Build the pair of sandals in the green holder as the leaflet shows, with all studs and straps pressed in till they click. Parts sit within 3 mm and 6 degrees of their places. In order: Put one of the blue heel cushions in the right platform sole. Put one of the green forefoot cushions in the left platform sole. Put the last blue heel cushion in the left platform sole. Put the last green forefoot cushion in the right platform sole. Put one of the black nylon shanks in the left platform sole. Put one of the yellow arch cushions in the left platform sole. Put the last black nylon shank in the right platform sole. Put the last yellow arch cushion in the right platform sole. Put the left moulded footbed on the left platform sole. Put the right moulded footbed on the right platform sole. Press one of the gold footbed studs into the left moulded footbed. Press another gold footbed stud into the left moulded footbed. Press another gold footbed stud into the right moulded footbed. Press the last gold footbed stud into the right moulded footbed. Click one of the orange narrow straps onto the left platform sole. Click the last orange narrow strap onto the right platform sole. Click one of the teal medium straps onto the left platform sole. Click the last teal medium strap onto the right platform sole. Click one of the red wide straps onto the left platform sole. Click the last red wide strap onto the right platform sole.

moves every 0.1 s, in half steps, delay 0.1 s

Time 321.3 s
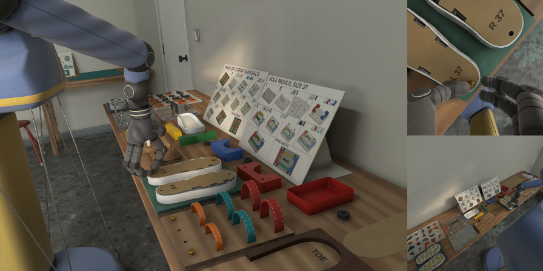C518 R447608502500600500441500419018t500479658i515520660m485519660e405477415

R496504499
R498506500
R498506502
R498508502
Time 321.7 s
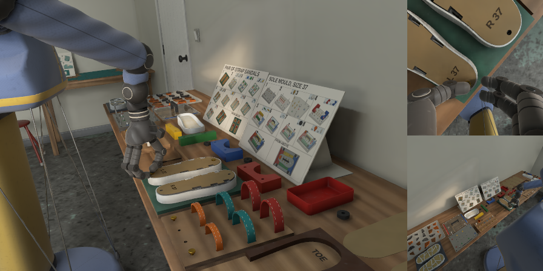C518 R446610501500600500441500419018t500479658i515520660m485519660e404477415

R496510501t500499501
R496512501
R496514501t500498503
R496516499t500498504
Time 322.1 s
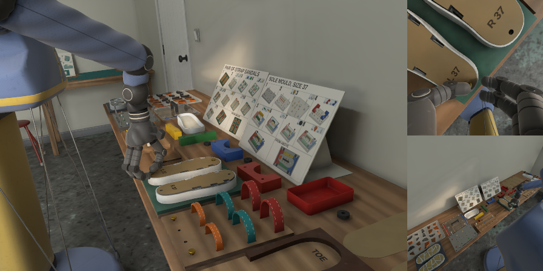C518 R447610502500600500441500419017t500481656i515520660m485519660e404478415

R498496500500500500500t500497505
R496496499t500496506
Rt500496505
hold
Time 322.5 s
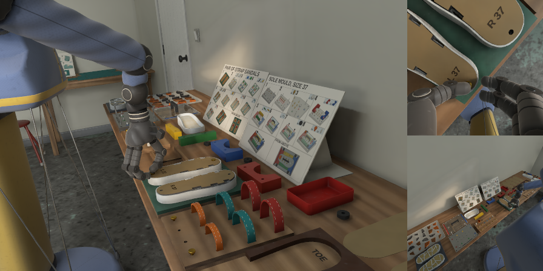C518 R447610502501600501441501419017t500480658i515520660m485519660e402478414

Rt500497504
Rt500496504
R498500500
R496488501t500496504
R499476496
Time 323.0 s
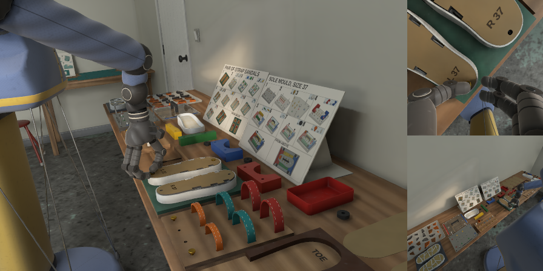C518 R446610501501600501441501419018t500479659i515520660m485519660e402478414

R510472476498500500500t500499501
R521476449t500502498
R531486425498498500500t500502497
R538494410500496500500t500502497e451494475
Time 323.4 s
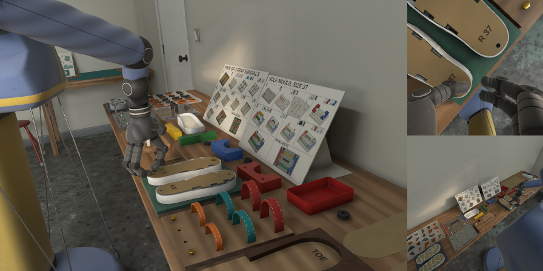C518 R451605491500600500441500419019t500478660i515520660m485519660e395476410

R541496403500494500500
R541496403498494500500
R541498403498494500500
R541498405
